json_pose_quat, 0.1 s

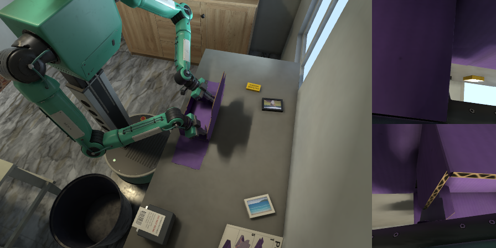R 582 17 852, 50 33 -80, -52 85 2, 0. L 545 220 861, 77 10 -63, -13 99 0, 2. Base. Camera 817 -454 1812, -30 43 -85, 89 45 -9
{"right": {"position": [0.582, 0.017, 0.852], "rotation": [0.300, -0.253, 0.915, 0.096], "gripper": 0.000}, "left": {"position": [0.545, 0.220, 0.861], "rotation": [0.426, -0.057, 0.902, 0.027], "gripper": 0.002}, "base": [0.000, 0.000, 0.000]}

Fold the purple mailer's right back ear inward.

{"right": {"position": [0.594, 0.033, 0.851], "rotation": [0.287, -0.195, 0.934, 0.082]}, "left": {"position": [0.545, 0.222, 0.854], "rotation": [0.441, -0.056, 0.895, 0.031], "gripper": 0.000}}
